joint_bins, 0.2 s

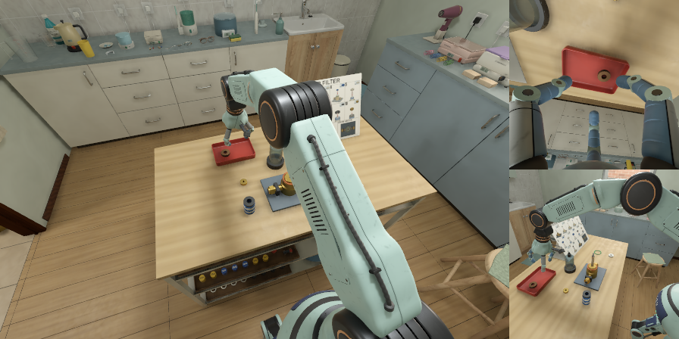R joints -6 52 58 -1 51 -68, 701 68 963, 22 2 -98, 27 96 8, 74, tips 0 -45 146, 39 23 146, -39 22 147. Torso joints 306. Base. Camera 43 187 1553, 60 -19 -77, -30 -96 0

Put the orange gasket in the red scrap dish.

134 104 162 127 125 130 133 128 128 128 128 128 128 128 128 128 128 128 128 128
